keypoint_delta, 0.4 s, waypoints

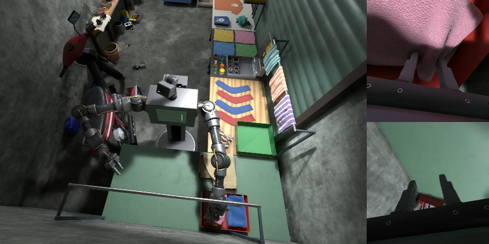R -433 1271 291, 39 79 -48, 6 50 87, 43. L 225 1416 13, -15 97 -18, -8 -20 -98, 37. Base. Camera 2278, 2 88 48, 100 -2 0

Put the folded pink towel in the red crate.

R500500500 L501501509501503517499496482 B500500500
